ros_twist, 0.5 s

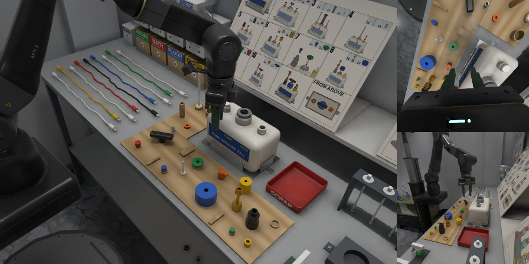R 517 -309 942, 0 0 -100, 89 46 0, 36. Base. Camera -49 -762 1510, 56 52 -65, 69 -73 1

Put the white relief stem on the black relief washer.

twist: {linear: {x: -0.180, y: 0.050, z: -0.102}, angular: {x: 0.00, y: -0.01, z: 0.00}}
gripper: {position: 0.020}
cmd_vel: {linear: {x: 0.000, y: 0.000}, angular: {z: 0.000}}
